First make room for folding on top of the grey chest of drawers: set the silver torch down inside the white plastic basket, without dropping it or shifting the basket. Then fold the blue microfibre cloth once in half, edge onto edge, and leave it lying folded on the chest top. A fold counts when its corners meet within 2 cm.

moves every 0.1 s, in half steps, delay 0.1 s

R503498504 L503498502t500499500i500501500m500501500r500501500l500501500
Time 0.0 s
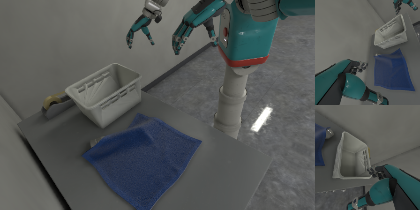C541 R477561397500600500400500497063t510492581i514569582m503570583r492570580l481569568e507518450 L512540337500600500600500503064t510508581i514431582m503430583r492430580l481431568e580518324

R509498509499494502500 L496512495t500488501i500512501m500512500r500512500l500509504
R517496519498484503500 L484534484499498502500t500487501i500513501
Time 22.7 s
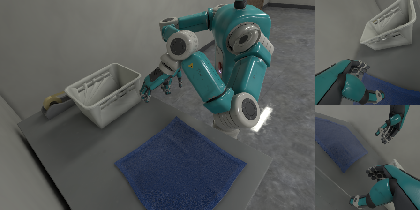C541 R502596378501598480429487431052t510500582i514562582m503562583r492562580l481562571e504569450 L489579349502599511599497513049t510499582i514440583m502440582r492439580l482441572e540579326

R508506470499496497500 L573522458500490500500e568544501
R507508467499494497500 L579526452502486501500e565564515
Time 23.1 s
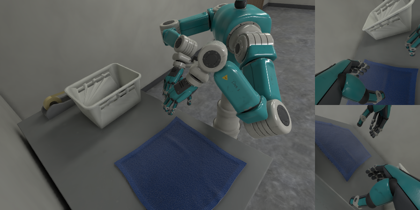C541 R503598370503598480431488428052t510500582i514562582m503562583r492562580l481562571e504570444 L504584340500599512598497521049t510499582i514440583m502440582r492439580l482441572e556586325

R508514465500494500500 L595536445497484501500e589544538
R506516473501494498500 L594540447497482501500e594534545
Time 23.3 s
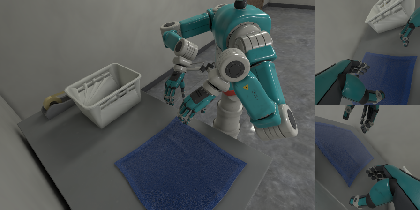C541 R503599366504598480433488427052t510500582i514562582m503562583r492562580l481562571e505571440 L513587334498599512596499527049t510499582i514440583m502440582r492439580l482441572e564593328

R504518480503496499500 L590542449497480501500e598522554
R503518486502496501500 L586544452495480502500e597510561
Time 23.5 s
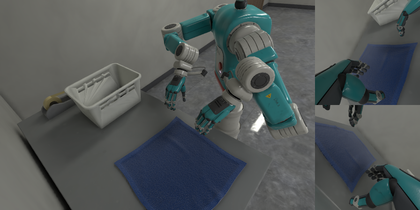C541 R504601363505598481434489425052t510500582i514562582m503562583r492562580l481562571e506572437 L523591328497599511594499533049t510499582i514440583m502440582r492439580l482441572e574597333

R504516493502496501500 L578548459492480502500e587504566
R503514499 L563550469491480504500e559512567
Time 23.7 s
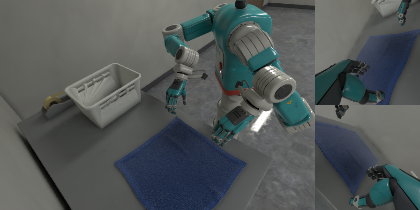C541 R504603361505598482435489424052t510500582i514562582m503562583r492562580l481562571e507572435 L532596322495599510592500540049t510499582i514440583m502440582r492439580l482441572e585598339

R502510501502498501500 L539540483491482504500
R502508501 L519528495494486503500
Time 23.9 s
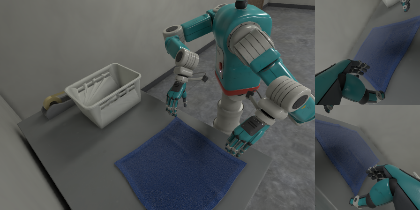C541 R504605360505598482436490424052t510500582i514562582m503562583r492562580l481562571e507573434 L539602318493600506589503546049t510499582i514440583m502440582r492439580l482441572e592599347

L506514501496492503500
hold
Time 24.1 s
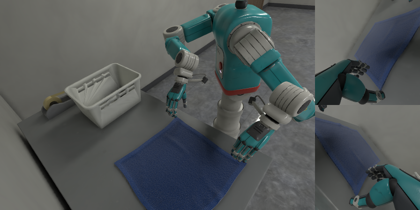C541 R504606360505598483437490423052t510500582i514562582m503562583r492562580l481562571e507573434 L541605317492600503586506551049t510499582i514440583m502440582r492439580l482441572e593601351

hold
hold
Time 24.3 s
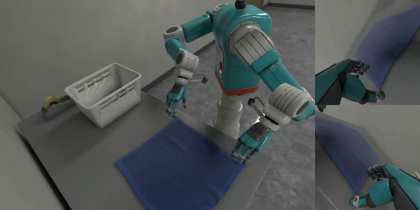C541 R504606360505598483437490423052t510500582i514562582m503562583r492562580l481562571e507574434 L541606317491600502585506552049t510499582i514440583m502440582r492439580l482441572e593602352

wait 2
R502498505 L498500503
R503498506 L497500505
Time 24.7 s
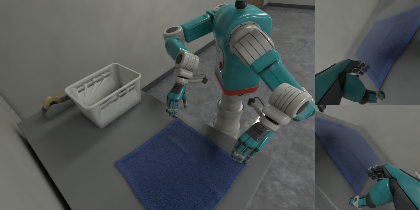C541 R504606360505598483437490423052t510500582i514562582m503562583r492562580l481562571e507574434 L541606317491600502585506552049t510499582i514440583m502440582r492439580l482441572e593602352

hold
hold
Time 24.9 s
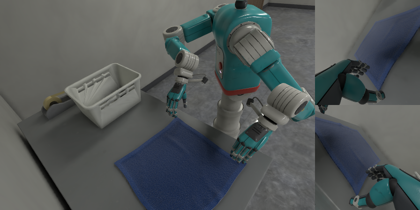C541 R504606361505598483437490423052t510500582i514562582m503562583r492562580l481562571e507574434 L540606318491600502585506552049t510499582i514440583m502440582r492439580l482441572e593602352

hold
R502514501 L502514501t500499500m500501500r500501500
R502530501499500497500 L502530501498498499500
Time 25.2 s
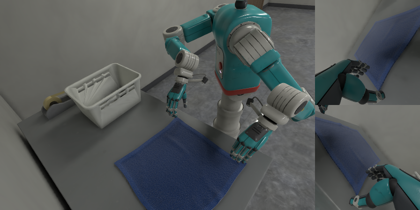C541 R504606361505598483437490423052t510500582i514562582m503562583r492562580l481562571e507574434 L540606318491600502585506552049t510499582i514440583m502440582r492439580l482441572e593602352

R503536502 L501536503
R503534502500502500500 L501534503500498500500
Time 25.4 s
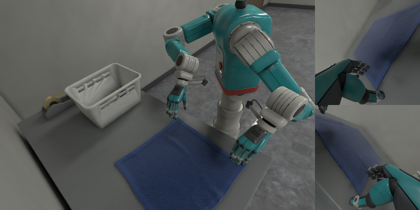C541 R504609360506598483437490423052t510500582i514562582m503562583r492562580l481562571e507575434 L540609317492600502585506552048t510498582i514440583m502440582r492440580l482441572e593603354

R502524501 L501524503
R502516501e505518498 L502514501
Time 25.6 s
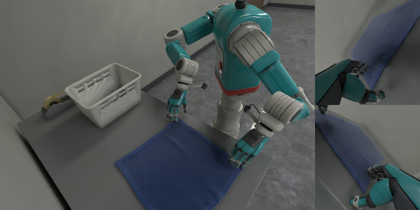C541 R504613360506598483436491424052t510500582i514562582m503562583r492562580l481562571e508577434 L540613318492600502585506553048t510498582i514440583m502440582r492440580l482441572e593604357

Re504516500 L502508501
R503502504
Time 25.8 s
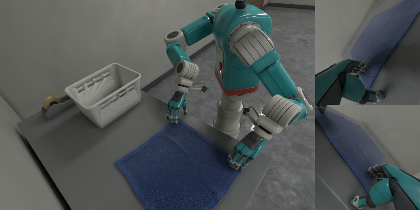C541 R504615360506598483436491424052t510500582i514562582m503562583r492562580l481562571e508579434 L540615318492600502585506553048t510498582i514440583m502440582r492440580l482441572e593605357

hold
Rt500504500i500493501m500495500r500495500l500496501 Lt500494500i500504500m500505500r500506500l500502500
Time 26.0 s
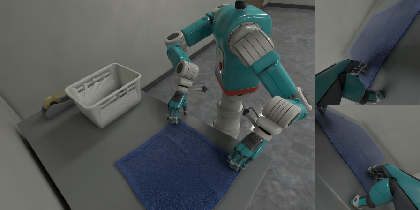C541 R504615360506598483436491424051t510500582i514562582m503562583r492562580l481562571e509580434 L540615318492600502585506553048t510498582i514440583m502440582r492440580l482441572e593605358

Ri500493500 Ll500504500
Rm500495500r500495500l500496501 Lt500494500i500505500m500505500r500505500l499503500
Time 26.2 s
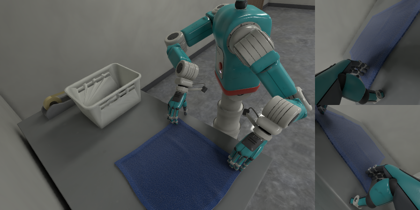C541 R504615360506598483436491424048t510501582i514558583m503559583r492560580l481560572e509580434 L540615318492600502585506553044t510496582i514442583m502442582r492443580l483444573e593605358

Rt500505500i500496500m500495500r500495500l500494500 Lt500495500i500505500m500505500r500505500l499501499
Ri500495500m500495500r500495500 Lt500495500i500505500m500505500r500505500l499499499
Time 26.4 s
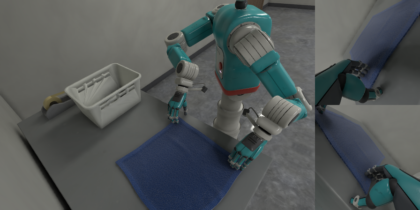C541 R504615360506598483436491424045t510501582i514555582m503557583r492557580l481558572e509580434 L540615318492600502585506553038t510492582i514445583m503445582r492446580l483447574e593605357

Ri500495500m500495500r500495500l500495500 Lt500496500i500505500m500505500r500505500l499498498
Rt500506500i500495500m500495500r500495500l500495500 Lt500496500i500505500m500505500r500505500l499493498
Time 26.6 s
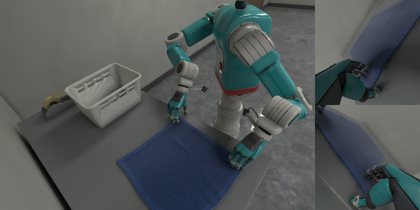C541 R504615360506598483436491424042t510501582i514552583m503554583r492554580l482553572e509580434 L540615318492600502585506553032t510489582i514447583m503448582r492449580l483448574e593605357

Rt500506500i500495500m500495500r500495500l500494500 Lt500496500i500505500m500504500r500505500
Rt500503500i500495500m500495500r500495500l500495500 Lt500496500i500505500m500504500r500505500
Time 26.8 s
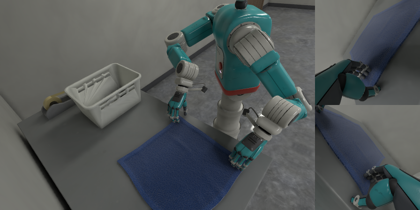C541 R504615360506598483436491424038t510503582i514549583m503551583r492551580l481550572e509580434 L540615318492600502585506553027t510487582i514450583m503451582r492452580l482444572e593605357

Rt500501500i500495500m500495500r500495500l500495500 Lt500496500i500506500m500504500r500505500
Ri500495500m500495500r500495500l500495500 Lt500496500i500506500m500504500r500505500
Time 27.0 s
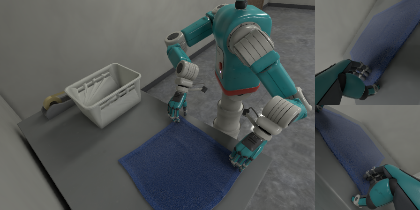C541 R504615360506598483436491424034t510504582i514546583m503549583r492548580l481547572e509580434 L540615317492600502585506553023t510485582i514453583m503453582r492455580l482441572e593605357

Ri500495500m500495500r500495500l500495500 Lt500496500i500506500m500504501r500505500
Ri500495500m500495500r500495500l501495500 Lt500496500i500507499m500504500r500505500
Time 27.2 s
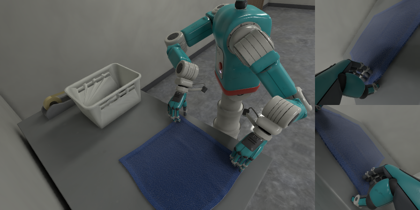C541 R504615360506598483436491424031t510503582i514543583m503546583r492545580l481544572e509580434 L540615317492600502585506553018t510483582i514456583m503455582r492458580l482441572e593605357

Ri500495500m499495500r500494500l501495500 Lt499496500i500507499m500504500r500505500
Ri500495500m499495500r500494500l500495500 Lt499496500i499507500m500505500r500505500
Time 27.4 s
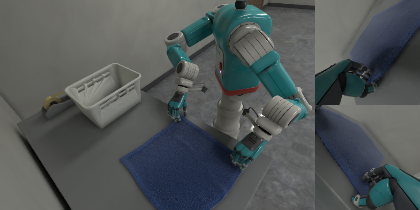C541 R504615360506598483436491424029t510503582i514540583m503543583r492542581l482541572e509580434 L540615318492600502585506553013t511481582i514459583m503458582r492461580l482441572e593605357

Ri500494500m500495500r500494500l500495500 Lt499495500r500505500
Ri500494499m500495500r500494500l500495500 Lt500495500i500507499m500504500r500505500
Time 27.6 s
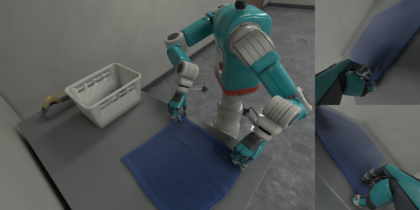C541 R504615360506598483436490424026t510503582i514537583m503541583r492539581l482538572e509580434 L540615318492600502585506553010t510480582i514461584m503460583r492464580l482441572e593605357

Ri500494499m500495500r500494499l500495500 Lt500493500i500509498m500505500r500506500
Ri500494498m500495500r500494499l501495500 Lt500492500m500505500r500506500
